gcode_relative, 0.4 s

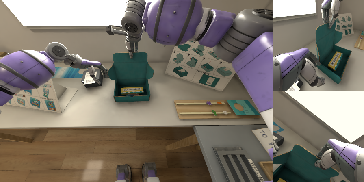R 596 -6 1050, 1 0 -100, 100 0 1, 0, tips 15 40 124, 21 53 125, 4 53 125, -13 52 121. L 532 165 946, -33 -33 -89, -82 56 10, 44, tips 15 -16 124, 21 -74 125, 4 -77 125, -12 -78 122. Base. Camera 149 -5 1330, 59 -4 -80, -7 -100 0

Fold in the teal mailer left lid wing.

T2 G91 G1 X44.4 Y9.5 Z12.0 A2.0 B1.1 C-8.2 S46.9
T2 M100 (index) -0.2 -2.2 0.8
